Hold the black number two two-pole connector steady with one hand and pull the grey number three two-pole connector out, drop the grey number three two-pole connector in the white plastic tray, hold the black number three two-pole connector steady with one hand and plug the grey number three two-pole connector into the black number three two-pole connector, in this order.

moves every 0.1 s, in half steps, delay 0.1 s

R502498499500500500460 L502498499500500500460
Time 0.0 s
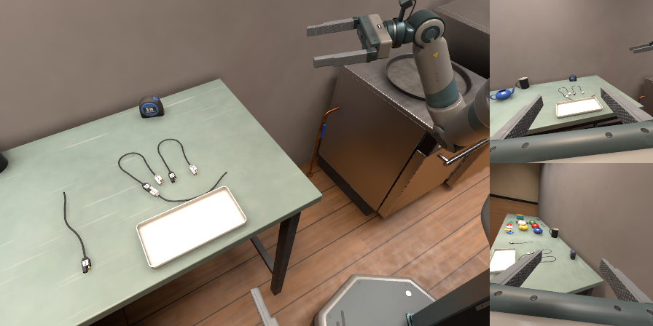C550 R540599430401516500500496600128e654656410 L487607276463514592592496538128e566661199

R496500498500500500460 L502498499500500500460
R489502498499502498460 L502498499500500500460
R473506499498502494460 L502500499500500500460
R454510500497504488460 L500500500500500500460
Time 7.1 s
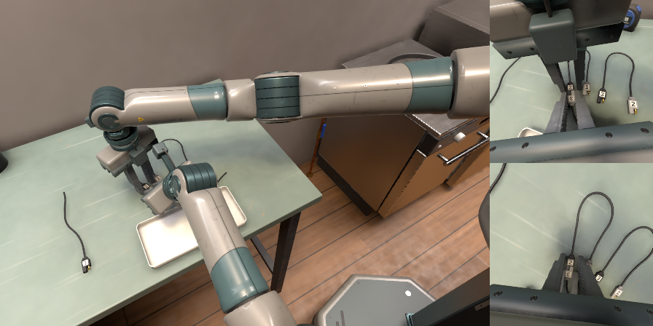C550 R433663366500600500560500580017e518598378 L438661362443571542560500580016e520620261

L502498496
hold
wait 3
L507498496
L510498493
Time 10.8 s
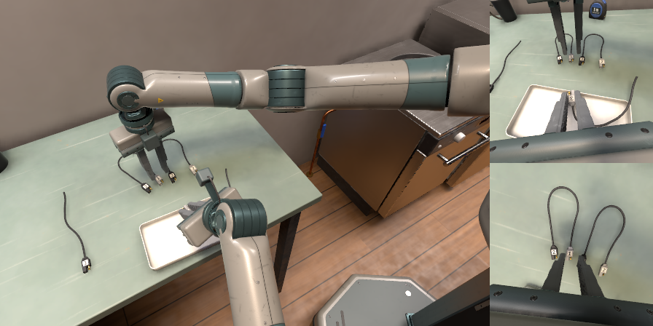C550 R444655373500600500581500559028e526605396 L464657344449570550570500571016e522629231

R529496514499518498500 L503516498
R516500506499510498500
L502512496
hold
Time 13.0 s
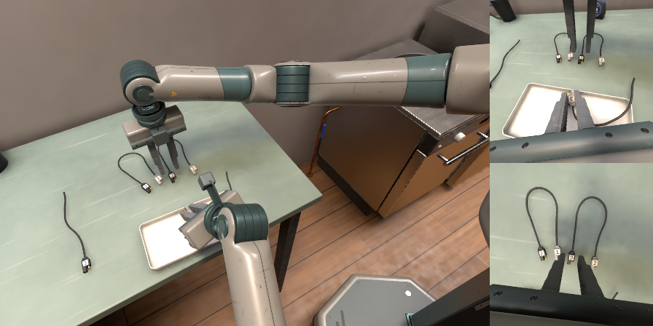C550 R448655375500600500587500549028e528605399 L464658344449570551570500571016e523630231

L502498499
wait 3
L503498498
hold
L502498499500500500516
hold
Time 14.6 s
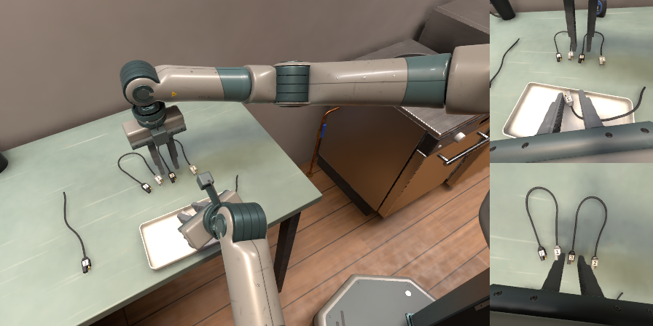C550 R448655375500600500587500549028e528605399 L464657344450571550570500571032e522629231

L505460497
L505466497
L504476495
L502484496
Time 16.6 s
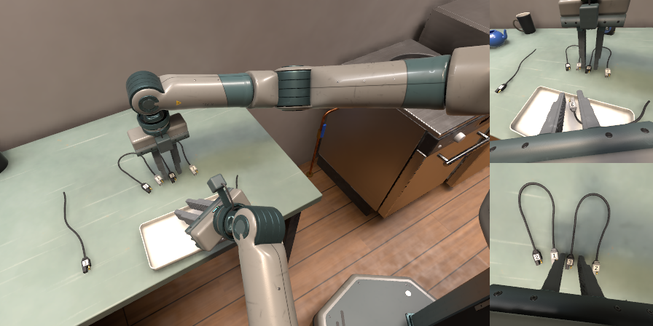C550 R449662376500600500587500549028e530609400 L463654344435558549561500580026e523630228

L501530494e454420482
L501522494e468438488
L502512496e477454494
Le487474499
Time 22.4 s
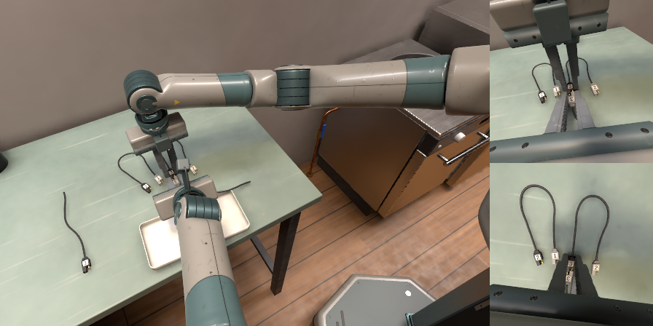C550 R448660376500600502587499549016e529608400 L452658369462557573589501546016e509596243

R509496482 L491496518
R510496479 L491496518
R512496475 L493498519
L494498516
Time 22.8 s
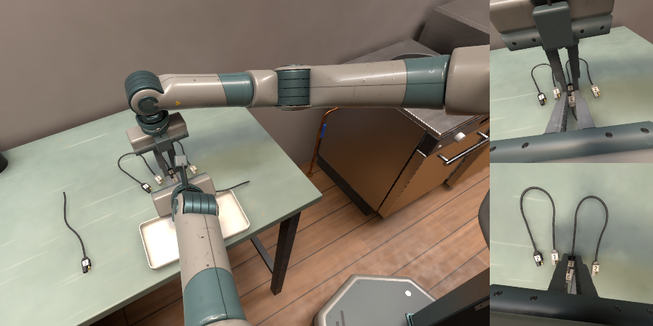C550 R448660376499600503587500548016e529608400 L451658370462558572589500546016e508595246

hold
hold
R510498479 L497496509
R509498482 L499496506
R507498486 L503496498
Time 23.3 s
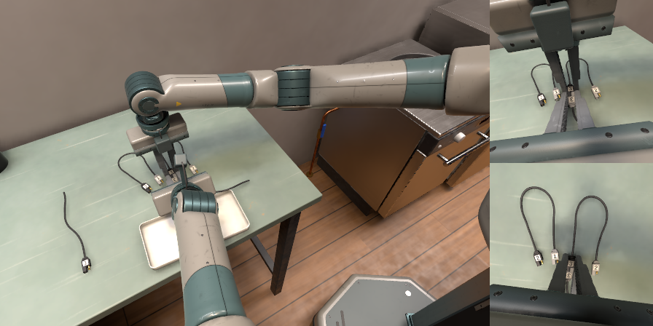C550 R448660376499600503588500548016e529608400 L451658370462558572589500546016e508595246

R503498491 L507494493
R502498496 L508496490
L509496489
R499498503
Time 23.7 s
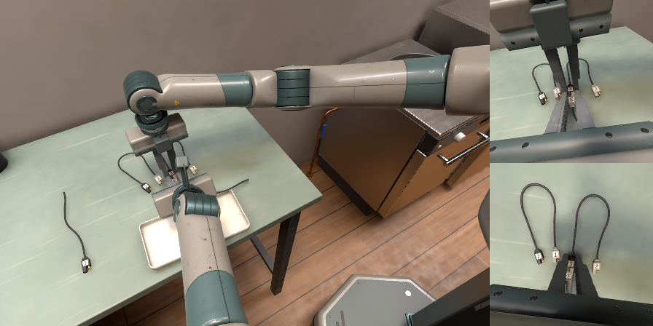C550 R449660375501600501587499549016e529608399 L452658369461557572588501547016e509597244

hold
hold
hold
L508498494500502500516
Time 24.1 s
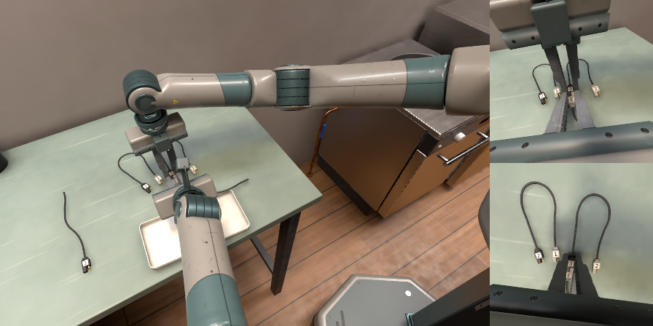C550 R449660375501600500587499549016e529608399 L452658369461557573588501547016e509598243

L507498496e498486504
L503496498
R503496498
L503490498
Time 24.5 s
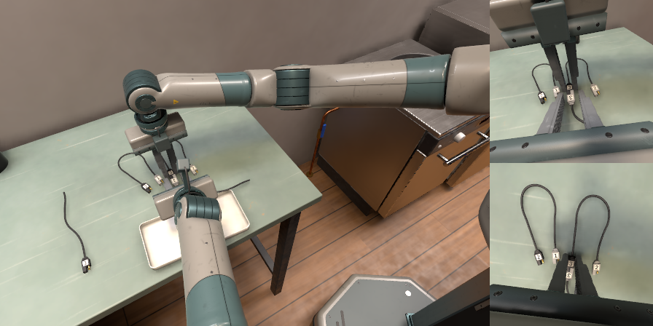C550 R448660376500600501587499549016e529607399 L452658369462557573589501546032e509596243

L504484495
R503500498 L507472488
R504502499 L510464483
R504506499 L516450477
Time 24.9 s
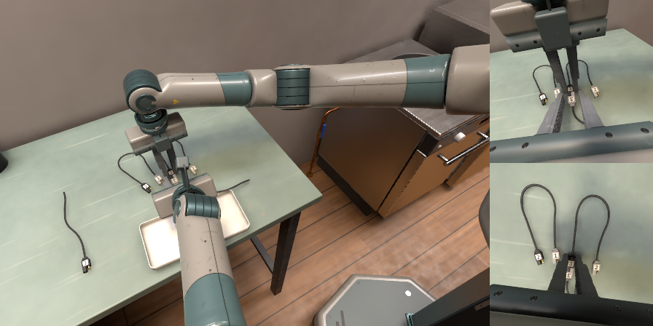C550 R448660376500600500587499549016e529607399 L452656369462557573589501546032e508595242

R504510499 L518438473
R504510499 L519426468e489450462
R504508499 L520420465e489442459
L519422468e492442462
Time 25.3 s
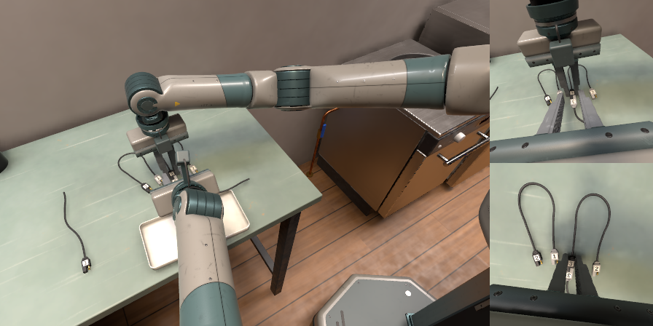C550 R449662376500600501587499549016e529609400 L455645364461557573589501546032e506588234

L519428471e495454467
R502498499 L513444477
L510462483
L508480490
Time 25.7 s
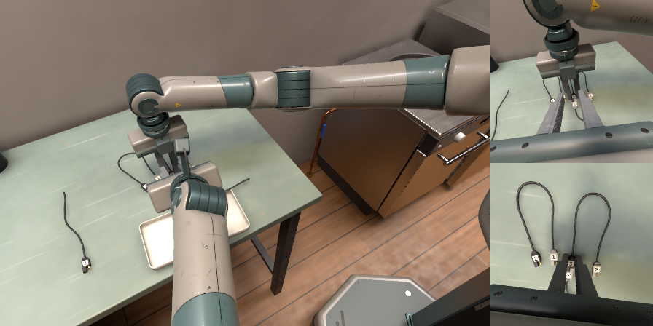C550 R449662376500600501587499549016e530609400 L457633359461557573589501546032e506581228

hold
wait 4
L502498499
R504496499
hold
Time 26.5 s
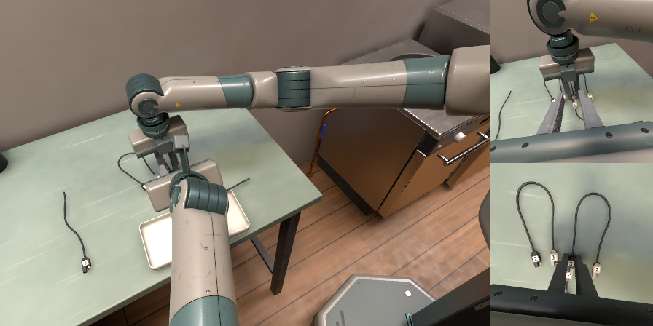C550 R449663376500600501587499549016e530609400 L458632359462557573589501546032e506580228

hold
hold
hold
R503496498502500499512
hold
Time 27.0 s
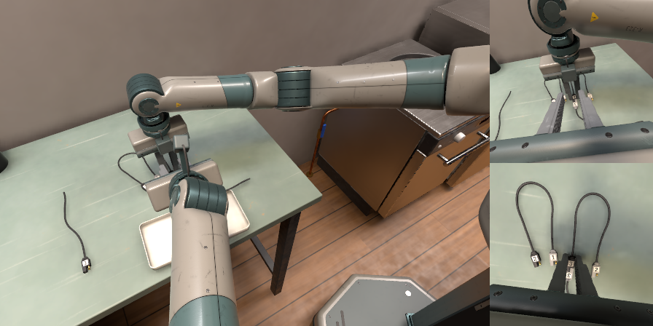C550 R449663376500600501587499549020e530609400 L457632359462557573589501546032e506580228

hold
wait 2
R501496497
R501490497
R501478497
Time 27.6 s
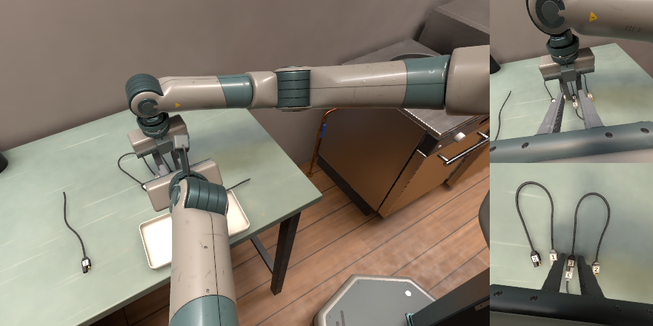C550 R449662376501600501587499549028e529608399 L457632359462557573589501546032e506580228

R506462498
R511444498e495470511
R517428496e496454522
R524412496e497434536
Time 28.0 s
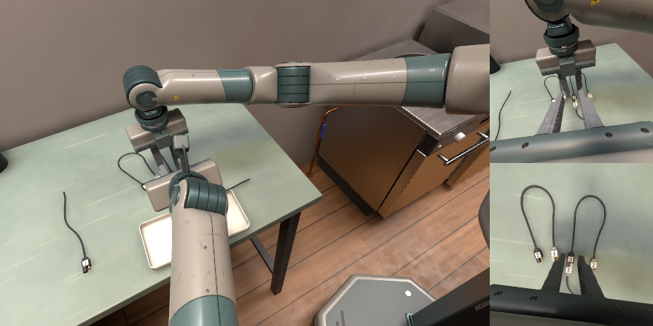C550 R450654376500600501587499549028e529604402 L457632359462557573589501546032e506580228

R530406494e501426540
R533408495e502424539
R532422493e501432531
R524442493e502448521
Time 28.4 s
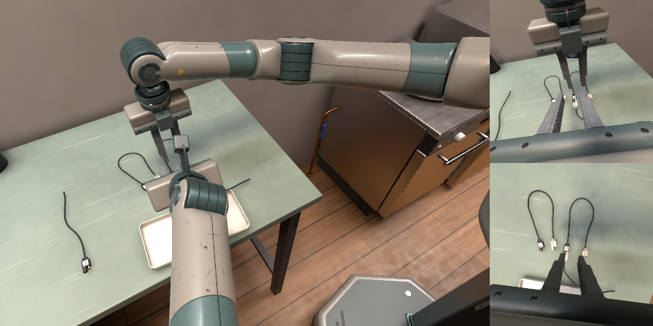C550 R454641376500600502587499549028e529595408 L458632359462557573589501546032e506580228

R517464496e499466510
R508482497
R503490498
hold
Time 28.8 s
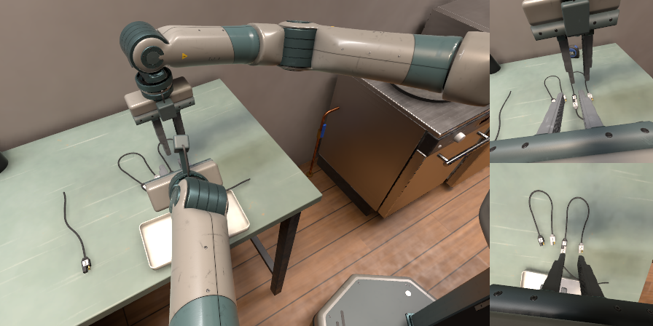C550 R456635375501600501587499549028e530587412 L457632359462557573589501546032e506580228

hold
hold
hold
hold
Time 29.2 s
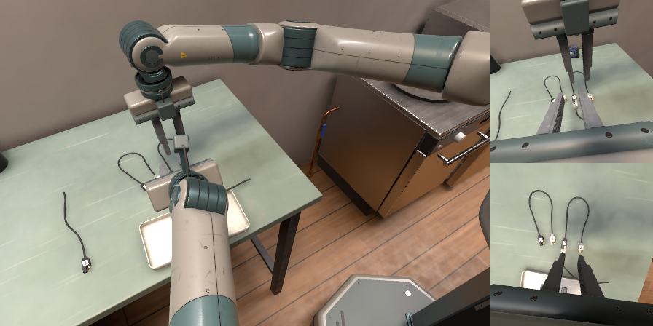C550 R456635375501600501587499549028e530587411 L457632359462557573589501546032e506580228

hold
hold
hold
hold
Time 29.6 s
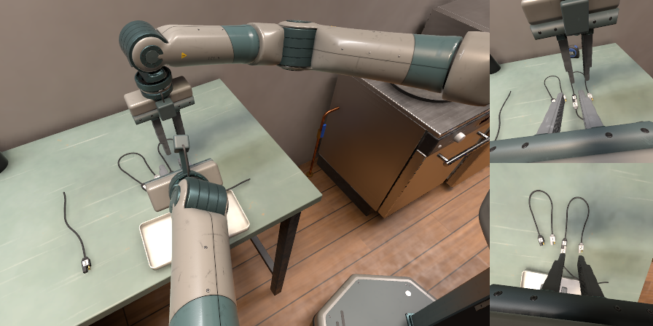C550 R456635375501600501587499549028e530587411 L457632359462557573589501546032e506580228

done
